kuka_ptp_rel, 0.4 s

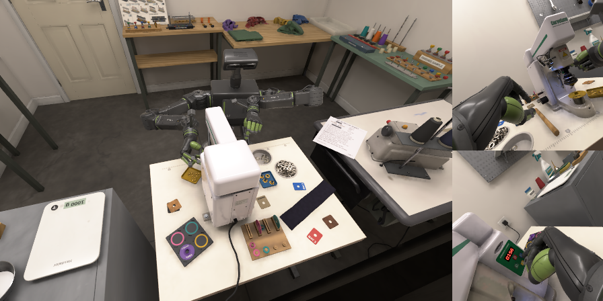R joints 90 57 -68 112 31 -61 144, 612 -211 899, 75 63 -18, 64 -77 0, 0, tips 21 44 80, 17 48 125, 6 44 74, -10 40 66, -22 39 60. L joints 125 28 -97 135 33 -88 117, 445 -5 867, 70 -30 -64, -68 -3 -73, 4, tips 15 -33 125, 16 -61 125, 6 -43 74, -10 -40 66, -22 -39 60. Torso joints 53. Base. Camera 1117 -191 1515, -67 10 -73, 10 99 4

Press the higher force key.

R: PTP_REL {A1 0.99, A2 -1.97, A3 -1.62, A4 -1.82, A5 -0.83, A6 0.14, A7 0.68}
L: PTP_REL {A1 -0.04, A2 0.35, A3 -0.03, A4 0.12, A5 -0.08, A6 0.18, A7 -0.03}
L: GRIP(4.3)
SET_base({forward -0.1, left -0.1, turn_left -0.08})
